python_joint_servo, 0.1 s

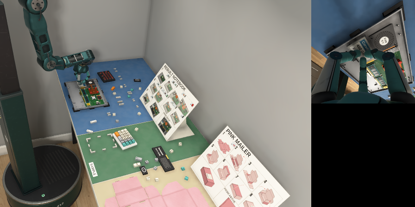R joints -4 1 89 40 -97 81, 362 87 36, 0 0 -100, 25 -97 0, 11, tips 0 -15 149, 11 6 148, -11 7 148. Torso joints 830. Base. Camera -370 -1361 1139, 57 56 -61, 76 -63 14
arm.servo_j([-0.061, 0.010, 1.556, 0.690, -1.691, 1.421])
arm.gripper.move(0.011)
arm.move_thumb(0.000, -0.015, 0.149)
arm.move_index(0.011, 0.006, 0.148)
arm.move_middle(-0.011, 0.007, 0.148)
torso.move(0.830)
base.move(0.000, 0.000, 0.000)

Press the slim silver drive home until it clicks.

arm.servo_j([-0.060, 0.005, 1.599, 0.694, -1.720, 1.443])
arm.gripper.move(0.027)
arm.move_thumb(0.000, -0.024, 0.152)
arm.move_index(0.020, 0.012, 0.152)
arm.move_middle(-0.020, 0.011, 0.153)
